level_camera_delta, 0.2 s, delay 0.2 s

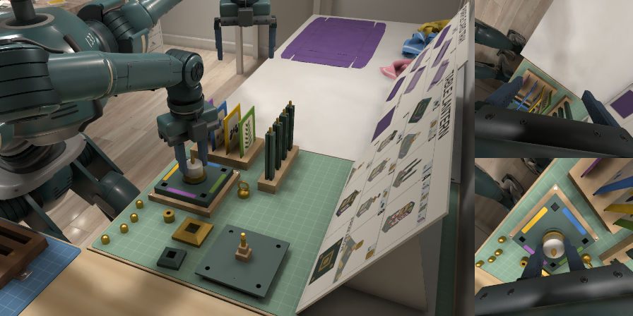R -108 496 696, 0 100 0, 82 0 58, 36. L 8 361 951, 0 100 0, 100 0 2, 110. Base. Camera 563, -2 57 82, 100 3 0

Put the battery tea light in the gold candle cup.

R500508500500500500510
